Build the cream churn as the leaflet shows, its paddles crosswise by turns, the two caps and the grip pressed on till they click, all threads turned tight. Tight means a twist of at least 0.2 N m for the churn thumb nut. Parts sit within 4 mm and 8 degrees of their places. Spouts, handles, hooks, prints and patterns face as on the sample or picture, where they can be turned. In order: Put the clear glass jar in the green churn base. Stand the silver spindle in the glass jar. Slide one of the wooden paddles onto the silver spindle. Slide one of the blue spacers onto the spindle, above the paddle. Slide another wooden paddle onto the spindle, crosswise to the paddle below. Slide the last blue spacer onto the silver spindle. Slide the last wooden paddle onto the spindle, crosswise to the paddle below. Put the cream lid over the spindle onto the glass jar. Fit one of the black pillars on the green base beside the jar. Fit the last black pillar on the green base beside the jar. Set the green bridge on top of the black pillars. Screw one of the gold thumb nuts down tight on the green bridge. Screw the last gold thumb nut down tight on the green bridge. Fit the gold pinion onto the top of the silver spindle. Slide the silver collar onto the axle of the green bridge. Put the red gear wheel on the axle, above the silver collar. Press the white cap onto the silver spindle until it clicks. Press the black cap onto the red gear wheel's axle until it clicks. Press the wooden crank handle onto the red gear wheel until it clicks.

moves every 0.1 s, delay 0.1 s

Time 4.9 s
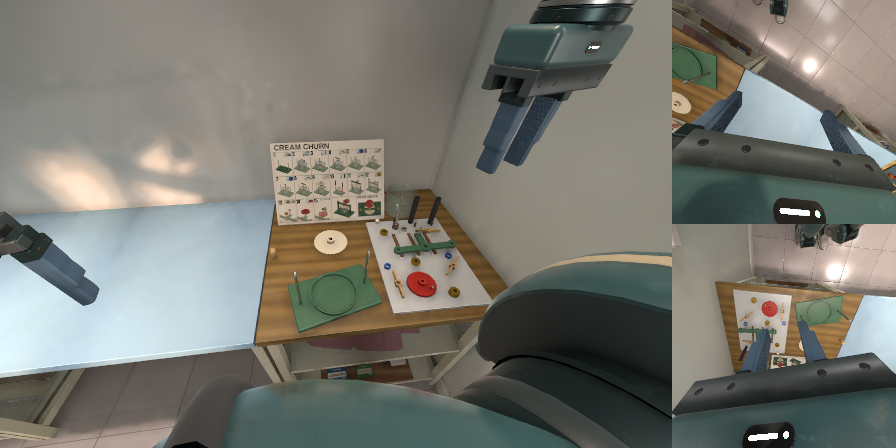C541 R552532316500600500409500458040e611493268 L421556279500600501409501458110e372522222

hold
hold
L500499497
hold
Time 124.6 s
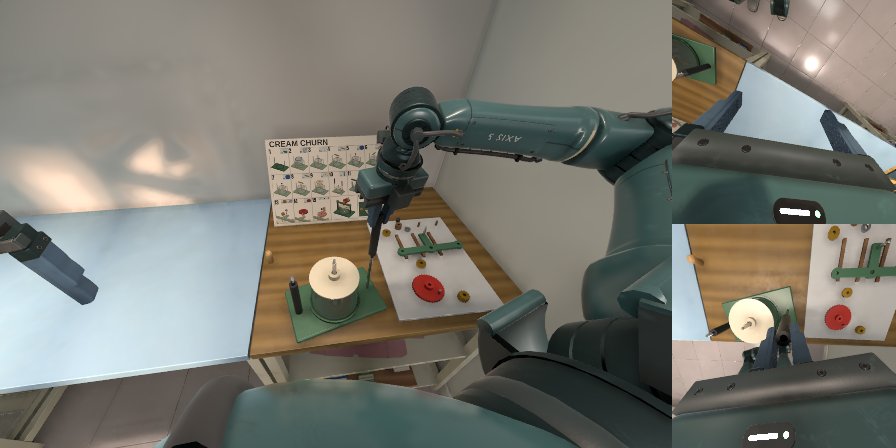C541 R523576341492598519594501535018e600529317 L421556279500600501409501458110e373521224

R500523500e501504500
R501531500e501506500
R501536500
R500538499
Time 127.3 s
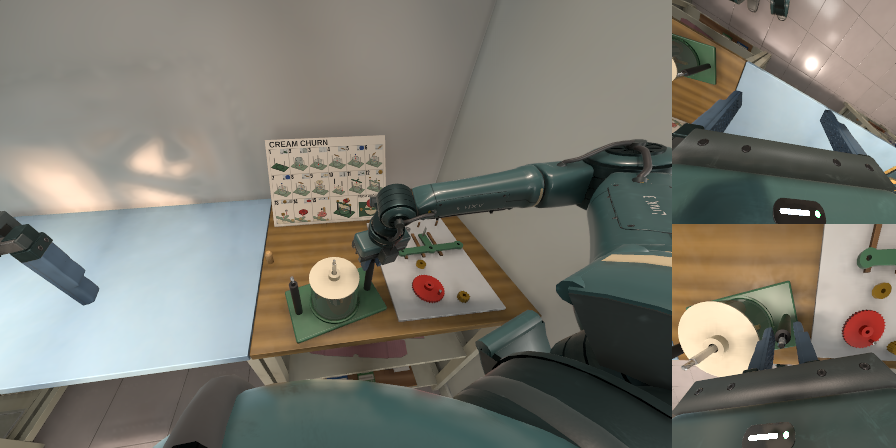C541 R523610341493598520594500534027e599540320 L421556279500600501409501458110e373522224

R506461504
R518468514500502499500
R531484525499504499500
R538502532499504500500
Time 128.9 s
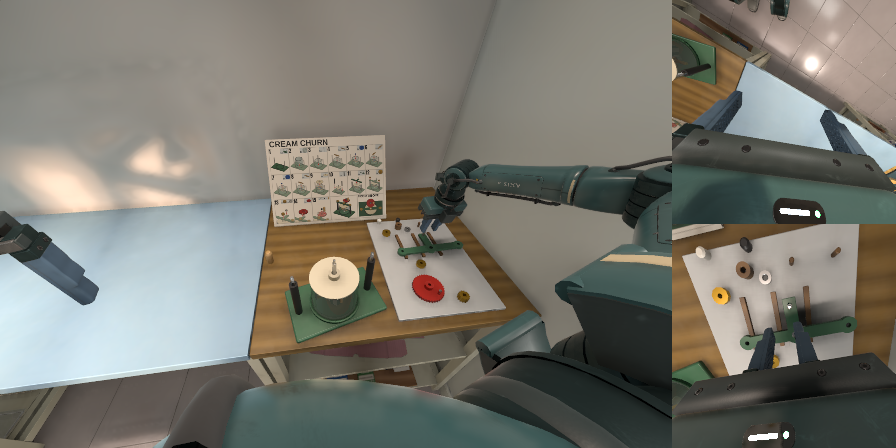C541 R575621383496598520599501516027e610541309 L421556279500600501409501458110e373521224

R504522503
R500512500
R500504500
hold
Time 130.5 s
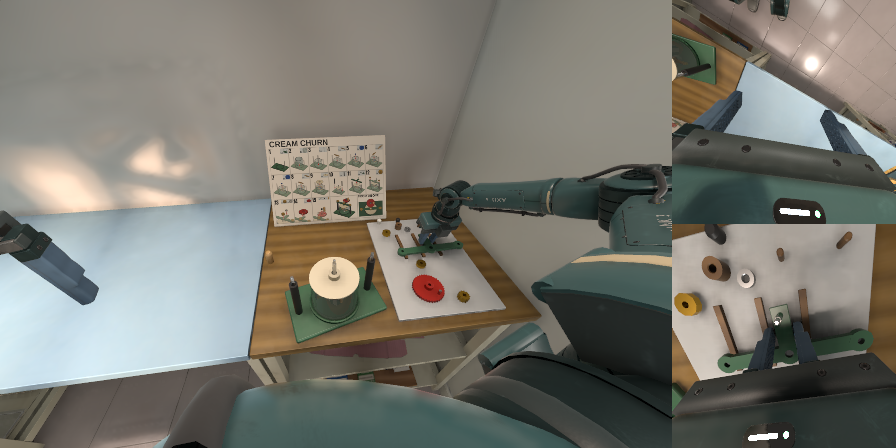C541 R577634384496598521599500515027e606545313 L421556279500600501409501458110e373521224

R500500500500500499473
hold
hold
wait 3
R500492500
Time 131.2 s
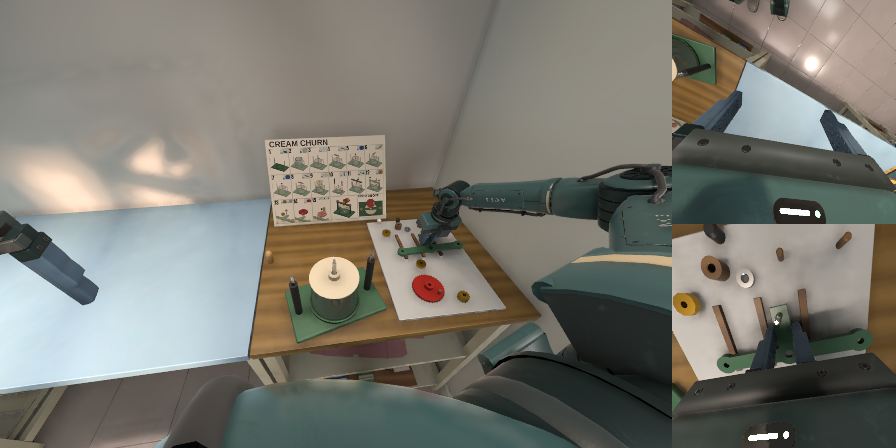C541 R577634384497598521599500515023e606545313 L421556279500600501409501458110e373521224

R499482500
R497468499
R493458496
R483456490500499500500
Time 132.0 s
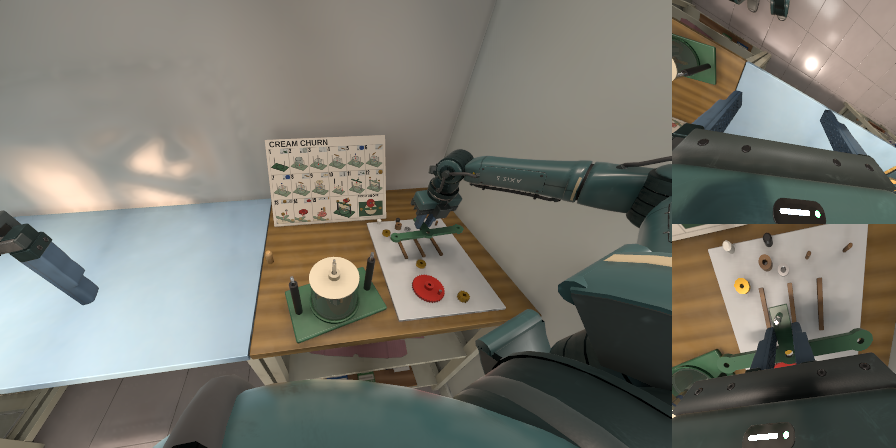C541 R564610377497598520598500518023e611540308 L421556279500600501409501458110e373521224

R456481475500497500500e492493508
R455481475499497501500e490492511
R454481475499497501500e486490514
R455481474499497500500
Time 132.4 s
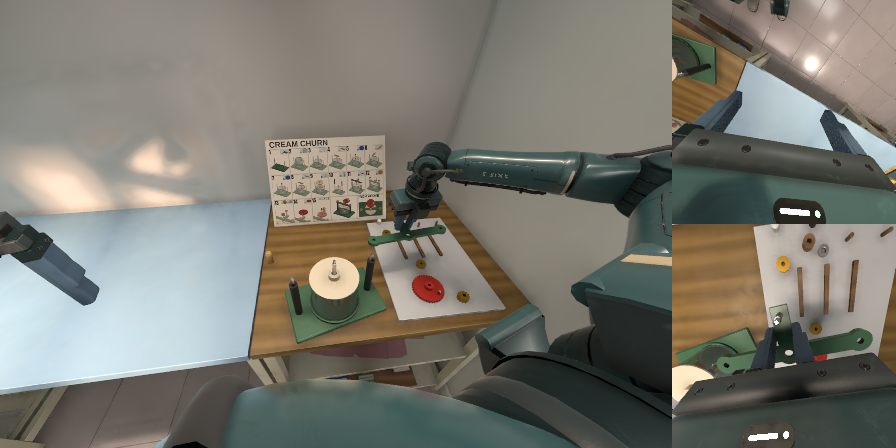C541 R546603367496598520597500523023e608538311 L421556279500600501409501458110e373521224

R455480475500496500500
R455480475500496500500
R456481475500497500500
R456480475499497500500
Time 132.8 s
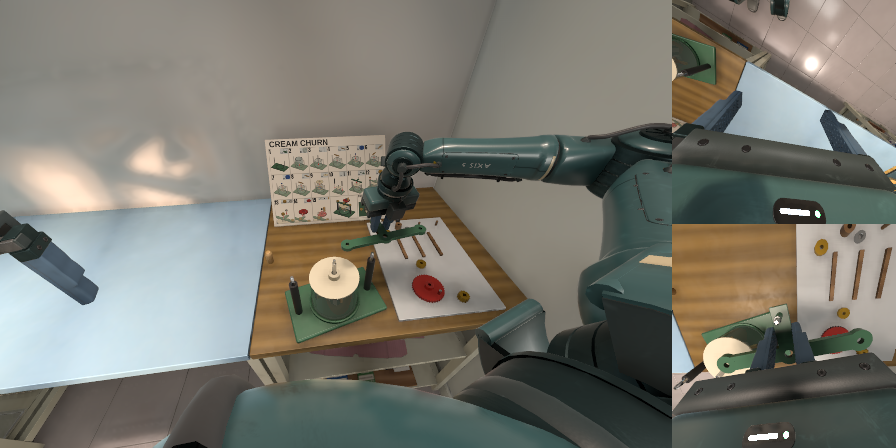C541 R527594356495598520596499528023e600534318 L421556279500600501409501458110e373521224

R455480475499496501500e468485519
R455481475500496501500
R457484476500497500500
R462495478500497500500
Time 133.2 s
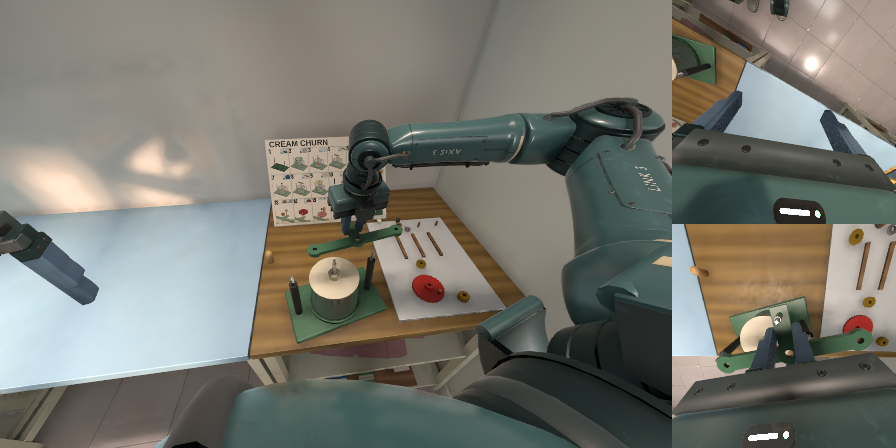C541 R508587346494598519595500532023e588529326 L421556279500600501409501458110e373521224

R469507482
R481515489
R492516496
R499511500
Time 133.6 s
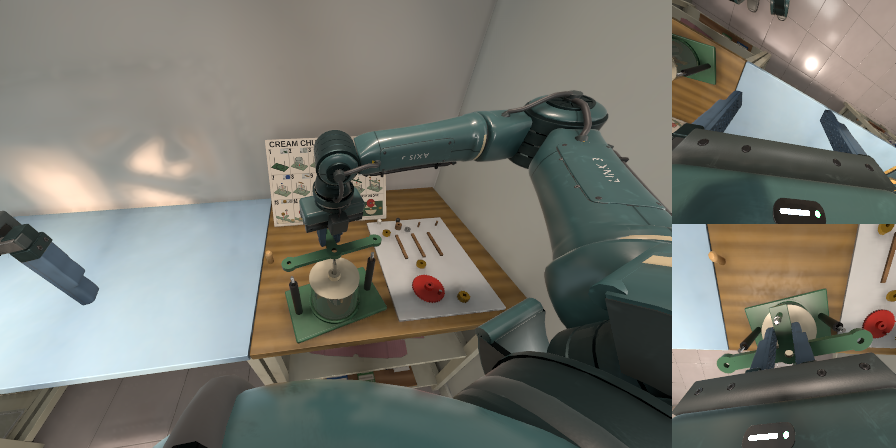C541 R497590340494598519594499534023e576528331 L421556279500600501409501458110e373521224

R501504500
R501500500500499500500
hold
hold
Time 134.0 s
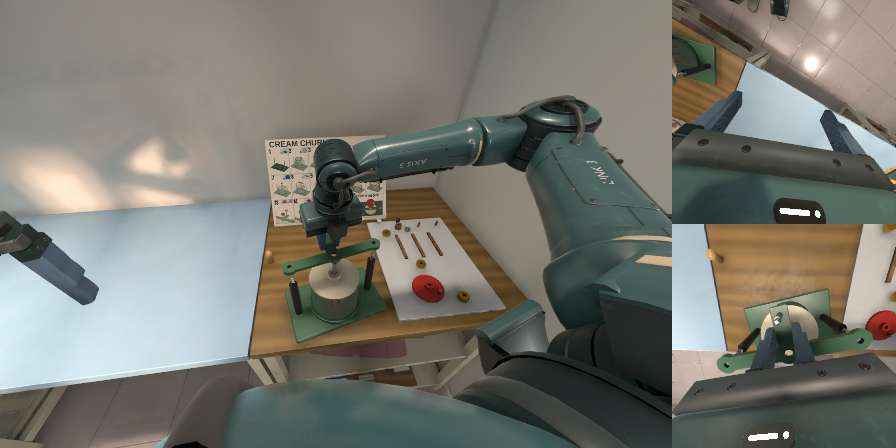C541 R497592340493598519594500535023e575529332 L421556279500600501409501458110e373521224

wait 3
R500502499
R500505499499501500500
R500508499e499499500
R500509500e498502501
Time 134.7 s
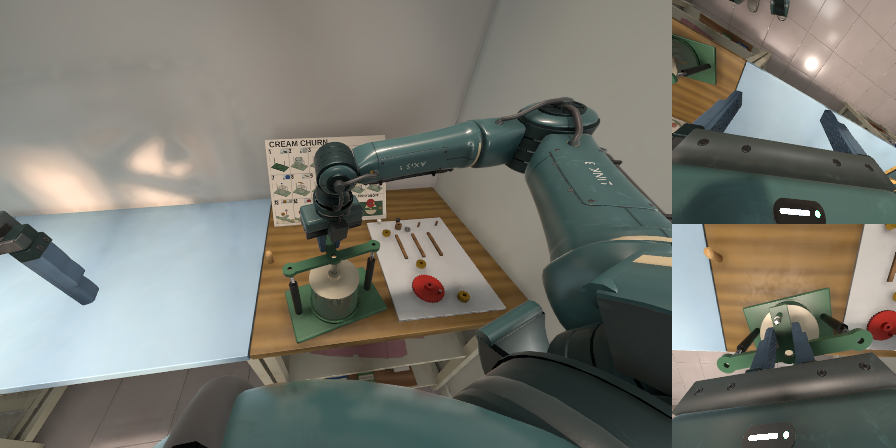C541 R497594340493598519594500534023e575530332 L421556279500600501409501458110e373521224

R500510500e499503501
R500512500
R501515500
R500516500
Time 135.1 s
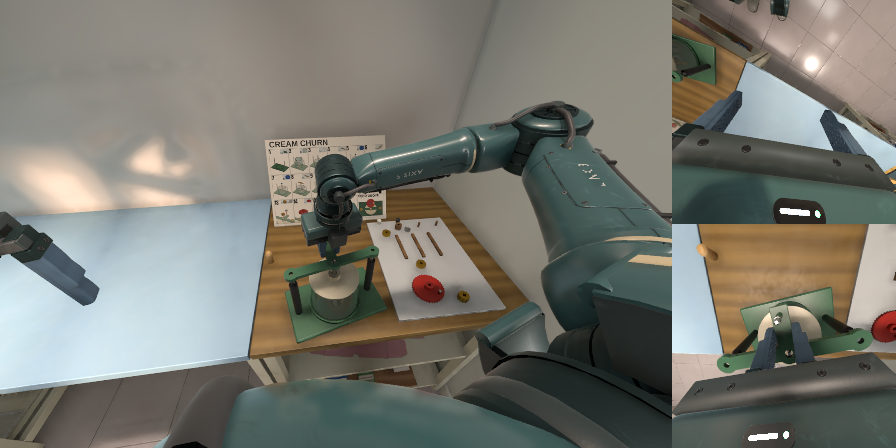C541 R497599340493598519594500534023e574531332 L421556279500600501409501458110e373521224

R500515500
R500511499
R500505499
hold
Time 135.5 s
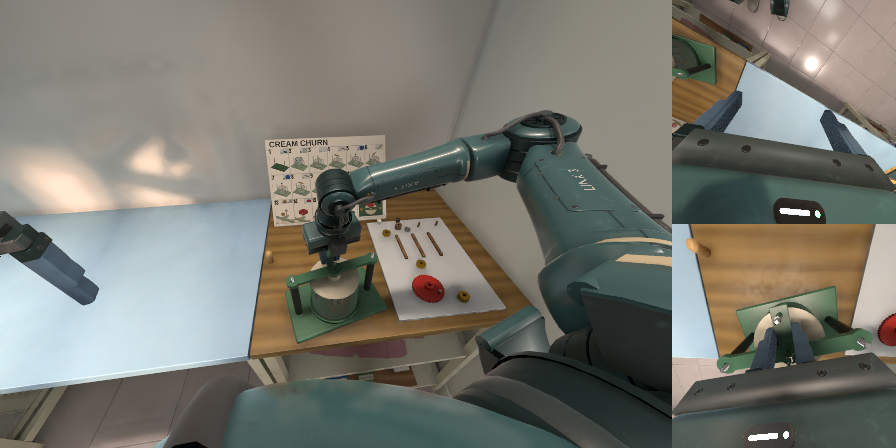C541 R498604340494598519594500534023e574534333 L421556279500600501409501458110e373521224

R500500500
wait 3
R500500500500500501510
R500500500500500501509
hold
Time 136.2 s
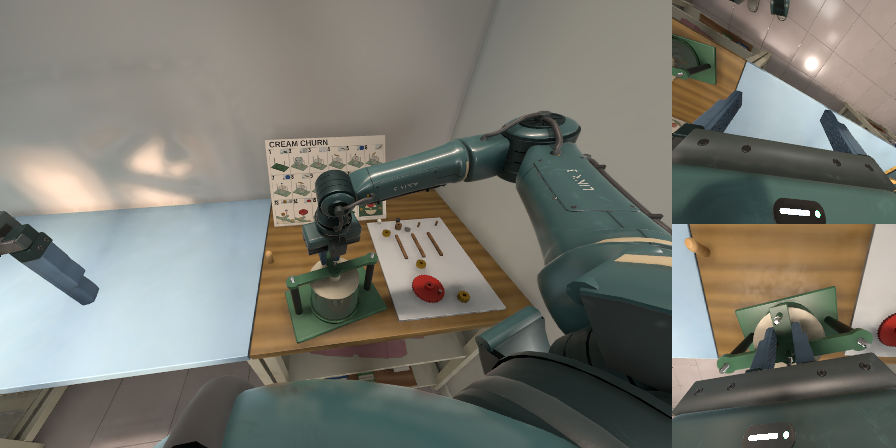C541 R498605340494598519594499534025e574534333 L421556279500600501409501458110e373521224

R500500500500500500500
hold
hold
R500492500500500500512
R500483500
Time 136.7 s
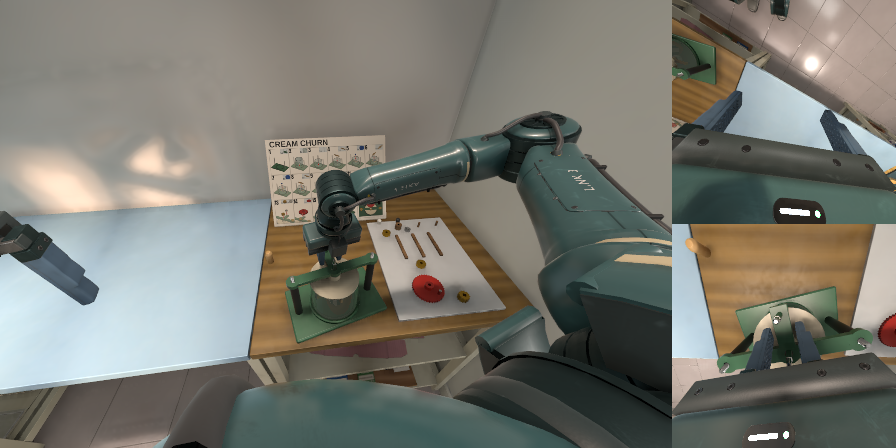C541 R498605340494598519594500534032e574534333 L421556279500600501409501458110e373521224

R501469501500499500500
R504461505500497499500
R512468514499492499500
R520484523498487498500
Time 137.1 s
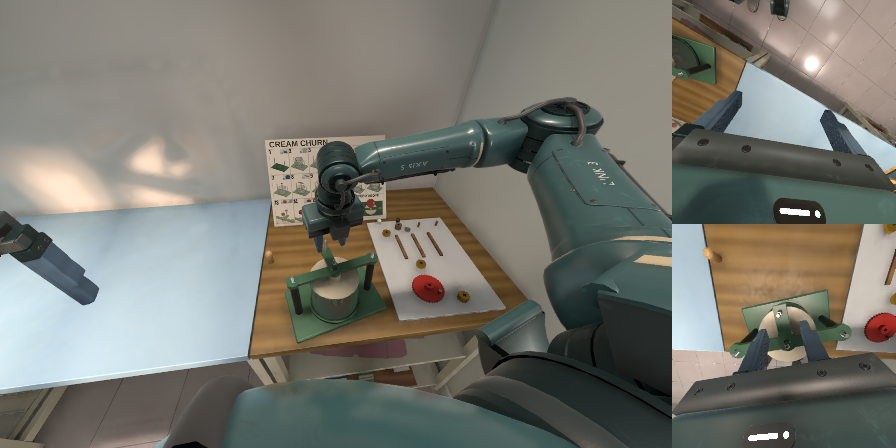C541 R499591342493598519593499537044e576530332 L421556279500600501409501458110e373521224

R526502529498483497500
R527513531498482497500e519505492
R527519531498481497500
R527520531498481497500
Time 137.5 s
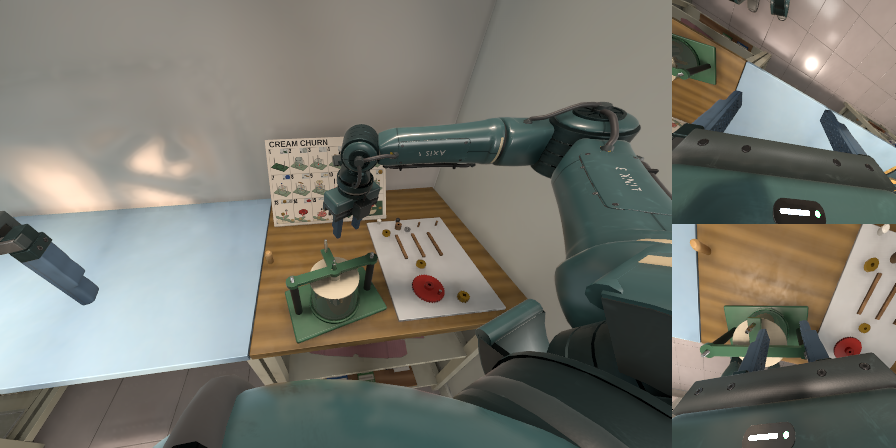C541 R509593353493599514581498558044e584530328 L421556279500600501409501458110e373521224

R527521531498481497500
R528520531498482497500
R528520531498482497500
R527520531498481497500
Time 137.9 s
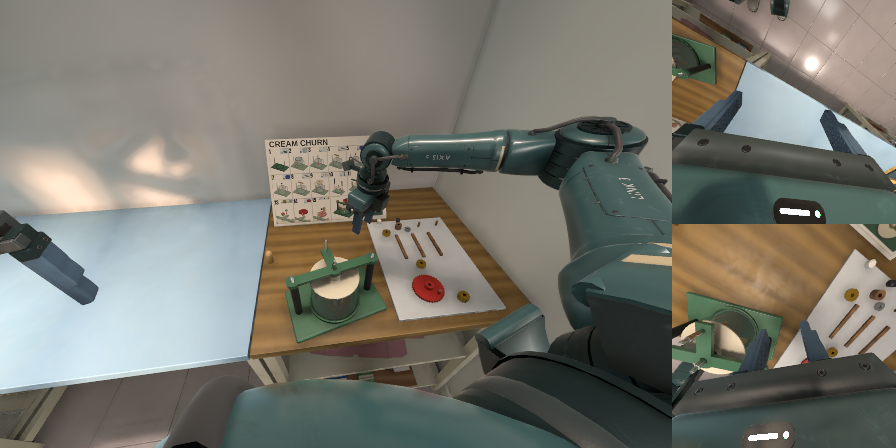C541 R521601366493599508563498577044e589535326 L421556279500600501409501458110e373521224

R527520531498481497500
R527520531499481497500
R527520531499481497500
R527519531498481497500
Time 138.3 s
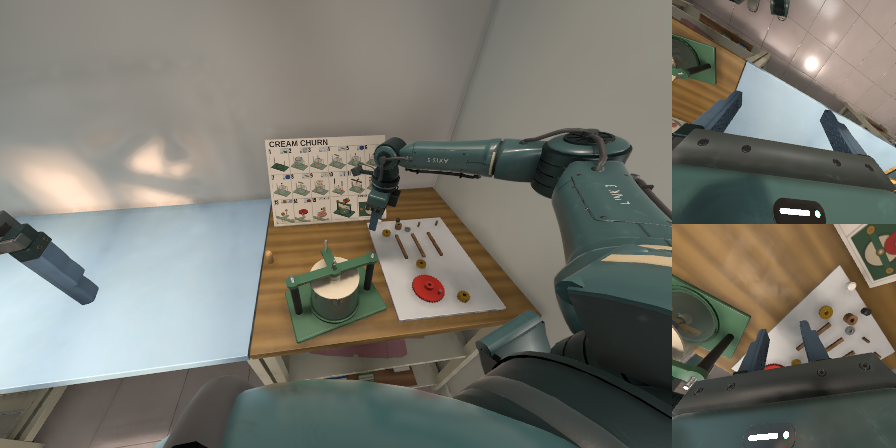C541 R532609379496600504540498591044e588538327 L421556279500600501409501458110e373521224

R527521531498482497500
R526523529498482498500
R522528524499485498500
R516530517500490498500
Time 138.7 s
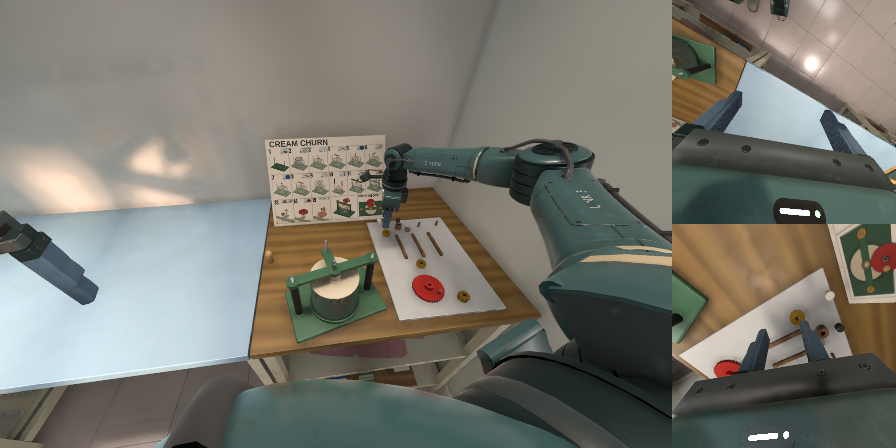C541 R543618391498600500516500599044e583543329 L421556279500600501409501458110e373521224

R508528509500494499500
R503521504
R501512501
hold
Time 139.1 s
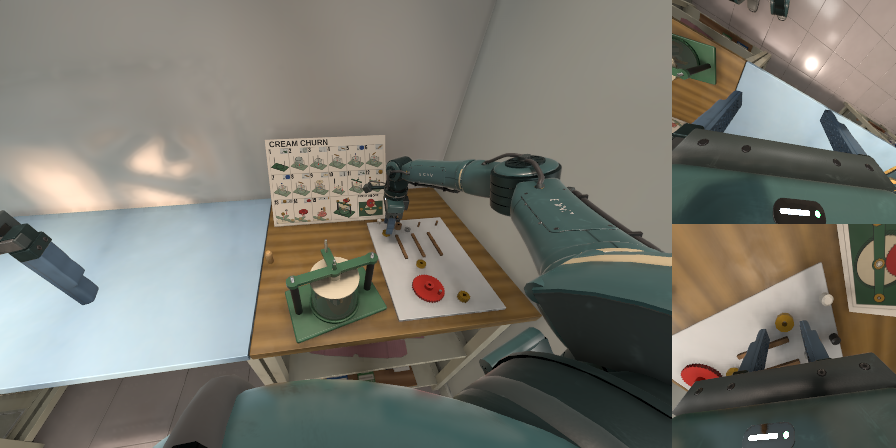C541 R546629395499600499509501600044e578549331 L421556279500600501409501458110e373521224

R500500500
hold
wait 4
R500507501
R500514501
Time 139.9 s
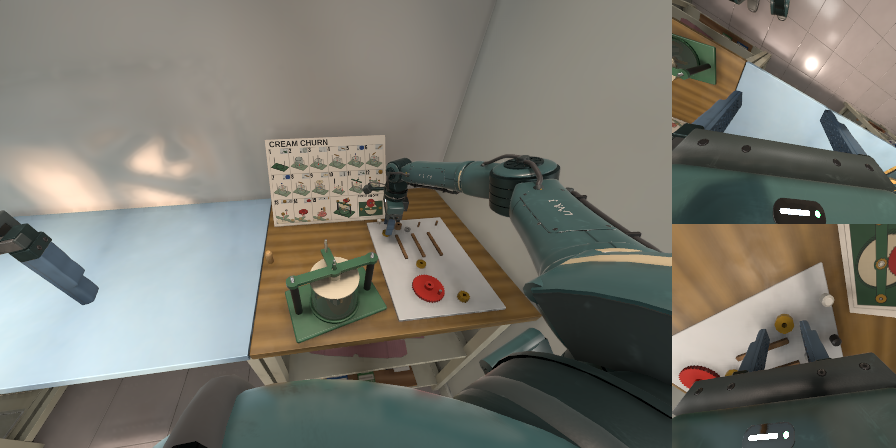C541 R546629395499600500509500600044e577550331 L421556279500600501409501458110e373521224

R500517500500500499500
R500514501
R500509500
R500504500
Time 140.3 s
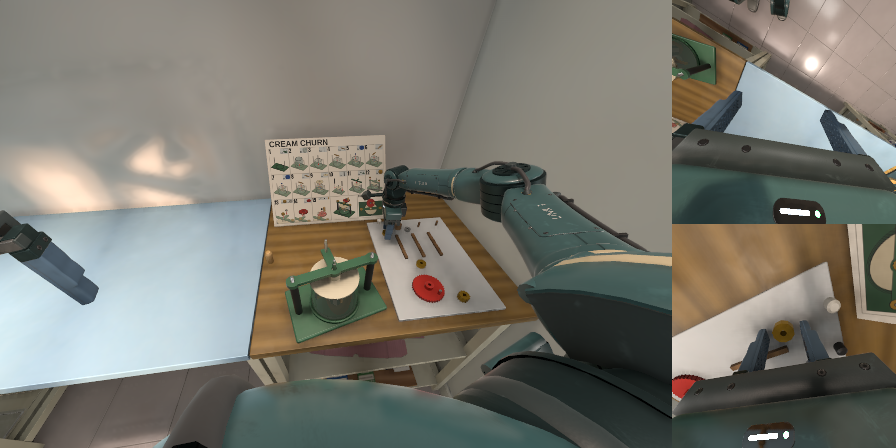C541 R546635395500600500509500600044e575553332 L421556279500600501409501458110e373521224

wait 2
R500500500500500500460
R500500500500500500460
R500500500500500500460
R500500500500500500465
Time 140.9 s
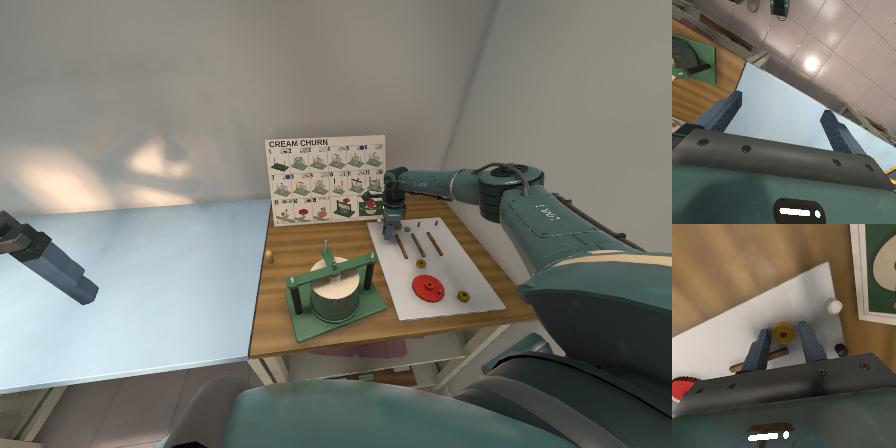C541 R546636395500600500509500600035e574554332 L421556279500600501409501458110e373521224

hold
hold
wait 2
R500492500
R500483500500499500500e505487500
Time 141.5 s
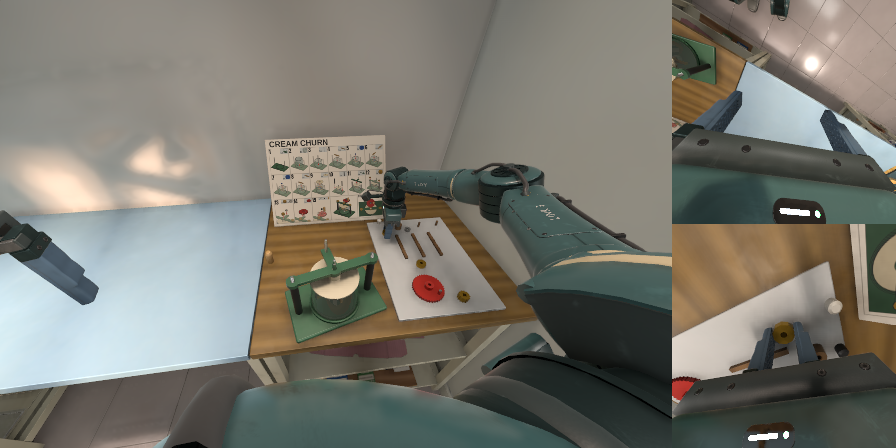C541 R546636395500600500509500600027e574554332 L421556279500600501409501458110e373521224

R498470495500495500500
R495462487500489500500
R490461475500480500500
R486467465499471500500
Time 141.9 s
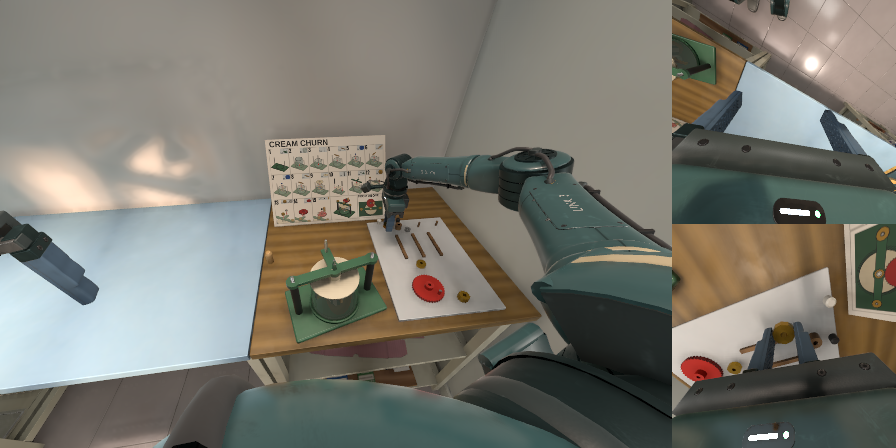C541 R545623392500600500498500600027e580547331 L421556279500600501409501458110e373521224

R483472458499465500500
R481475456499462500500
R481476455499462500500
R481476456499462500500
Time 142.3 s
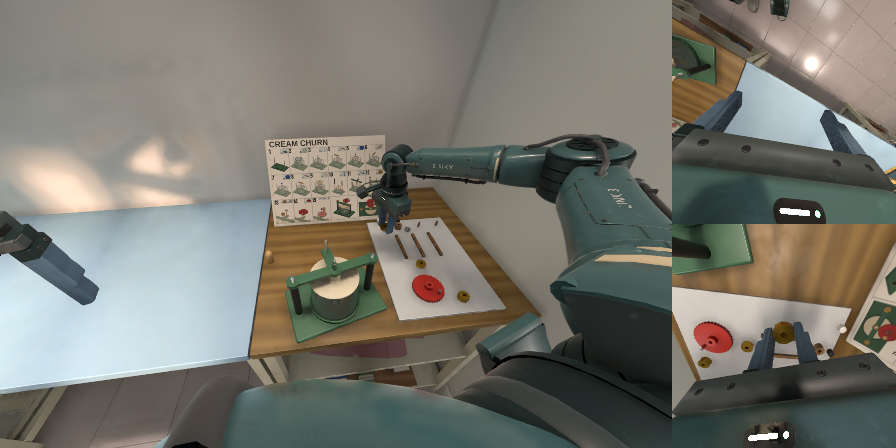C541 R539613377500600501456500590027e590540326 L421556279500600501409501458110e373521224

R481476456499462500500
R481476456499462500500e508490494
R482477457499464500500e505490496
R484479461499467500500e502493498
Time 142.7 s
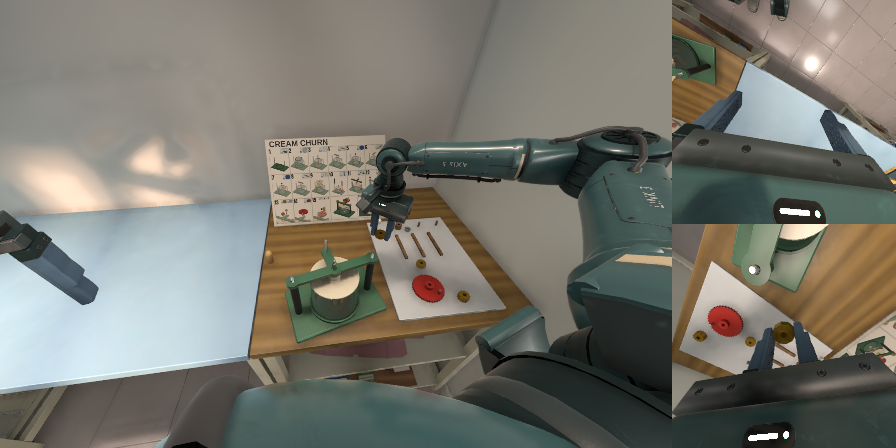C541 R531603358500600501416500554027e595536322 L421556279500600501409501458110e373521224

R487484470499474500500e499494500
R491490480499483500500
R495495490499491500500
hold
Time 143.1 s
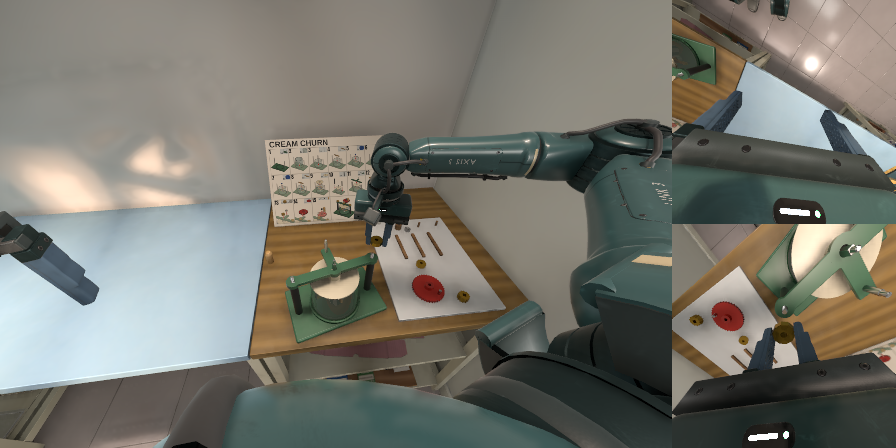C541 R525596346500600500402500520027e596534322 L421556279500600501409501458110e373521224

hold
R500500500
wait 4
R497502495
R495504490
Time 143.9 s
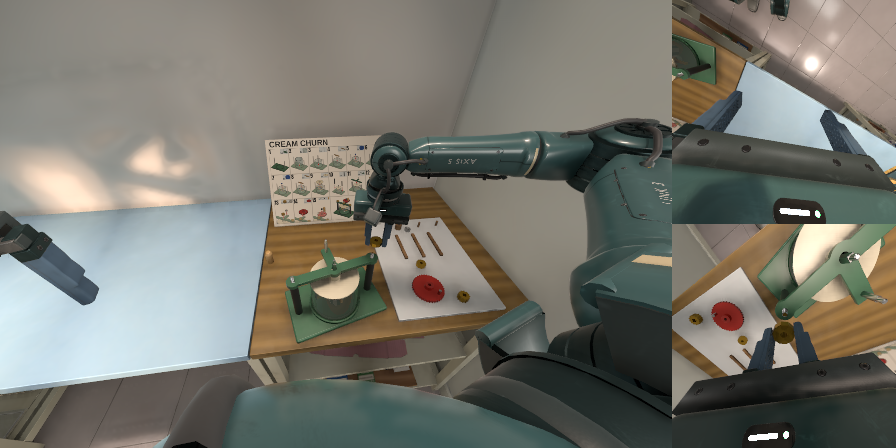C541 R525596345500600500401500517027e595534322 L421556279500600501409501458110e373521224

R495505490
R496504493
R498506496
R500508499
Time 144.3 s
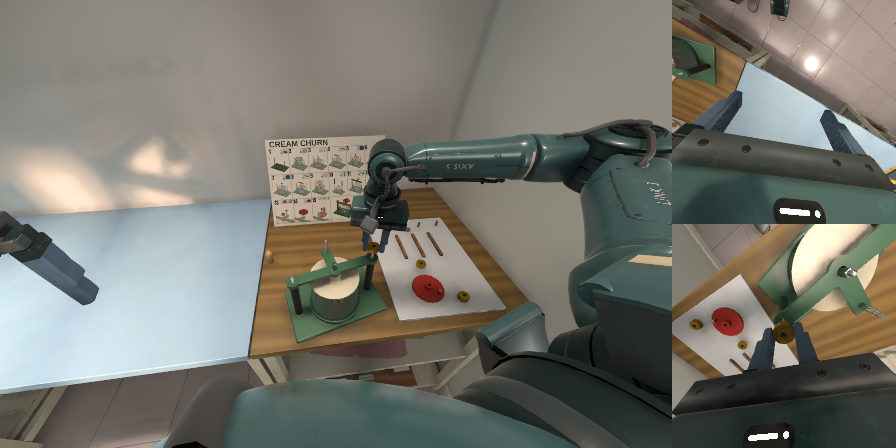C541 R523597341501600500401501517027e595534323 L421556279500600501409501458110e373521224

R500510500
R500510500
R500506500
hold
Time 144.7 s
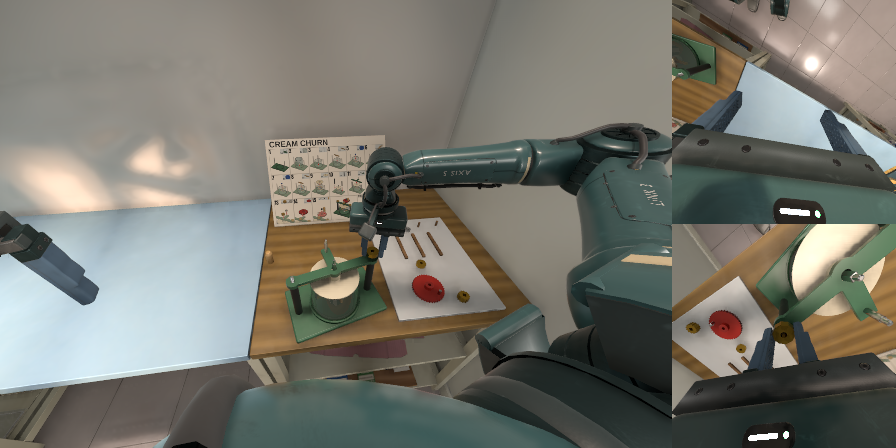C541 R523601341501600500401501517027e594536323 L421556279500600501409501458110e373521224

R500501500
hold
R500501500500504500500
R500501500500523500500
R500501500500543500500
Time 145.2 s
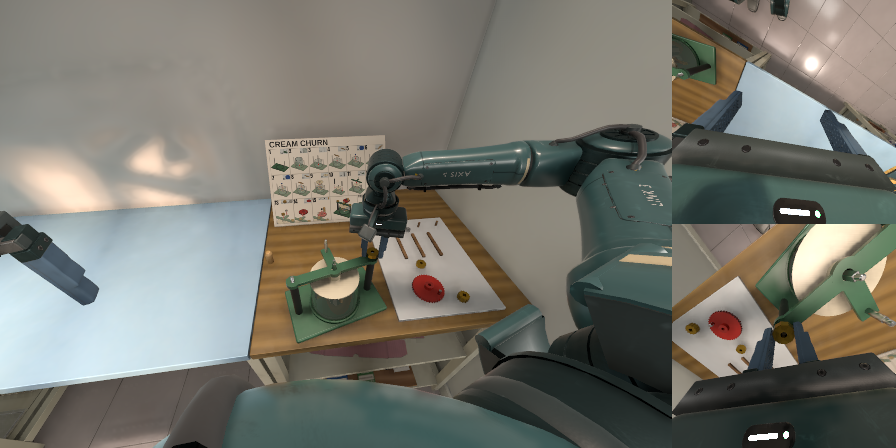C541 R523601341501600500402501519027e594536323 L421556279500600501409501458110e373521224

R500501500500554500500e500499500
R500501500500557500500
R499501500500557500500
R499501500501558500500
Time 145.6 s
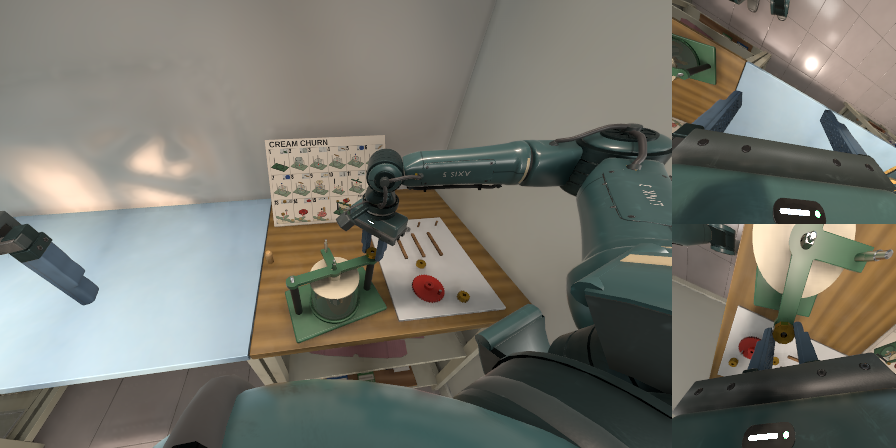C541 R523601341501600500435501576027e594536323 L421556279500600501409501458110e373521224

R499501501501558500500e500497500
R499501501501558500500
R499501501501557500500
R499501501501557500500
